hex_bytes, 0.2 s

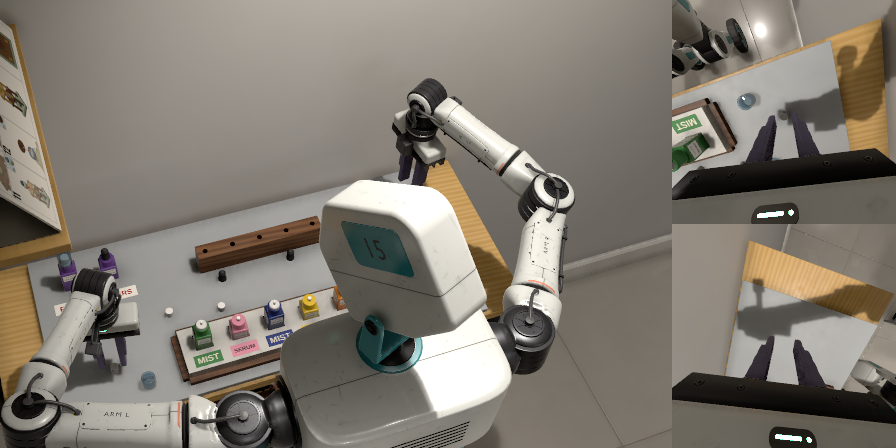R 262 1569 1285, 0 100 0, 49 0 -87, 36. L -327 1674 894, 0 100 0, -98 0 -18, 30. Base. Camera 1728, 5 80 60, 100 -7 0

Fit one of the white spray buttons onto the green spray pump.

800800800800800800B867FA80581480080B800C4D800800800
